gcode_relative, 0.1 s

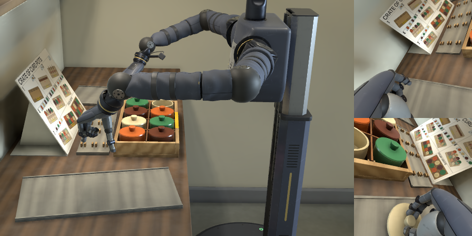R 503 -308 38, 1 0 -100, 63 78 1, 18, tips 15 29 125, 24 62 126, 7 62 125, -10 40 66, -21 39 60. L 542 452 151, 0 0 -100, -83 56 0, 66, tips 15 9 124, 15 -102 125, 6 -44 74, -10 -40 66, -21 -39 60. Base. Camera 327 1789 762, -1 -93 -37, -100 0 2

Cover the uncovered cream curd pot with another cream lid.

T1 G91 G1 X0.0 Y0.0 Z0.0 A0.0 B0.0 C0.0 S0.2
T1 M100 (thumb) 0.1 1.4 -0.2
T1 M100 (index) 0.0 -1.1 -0.1
T2 G91 G1 X0.0 Y0.0 Z0.0 A0.0 B0.0 C0.0 S66.8
